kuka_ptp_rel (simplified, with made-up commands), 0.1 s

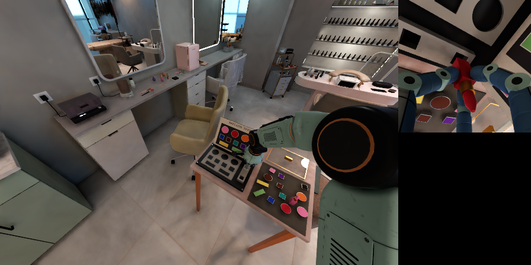R joints -14 29 104 -15 30 42, 519 104 73, 21 -5 -98, 94 -28 22, 18, tips 0 -16 145, 14 8 146, -16 8 146. Torso joints 287. Base. Camera 50 235 689, 69 22 -69, 31 -95 0

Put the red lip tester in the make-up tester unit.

PTP_REL {A1 -0.19, A2 0.20, A3 0.20, A4 -0.90, A5 -0.55, A6 1.01}
GRIP(3.2)
